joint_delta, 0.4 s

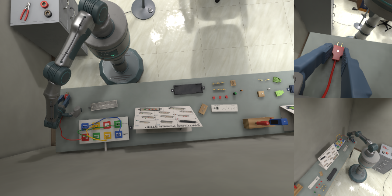R joints 34 87 47 -17 94 -15, 432 -352 20, -75 16 -64, 21 98 -1, 29. Torso joints 305. Base. Camera 689 221 1307, -14 2 -99, 11 99 1

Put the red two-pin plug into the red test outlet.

R499452567502456505491 B500500500
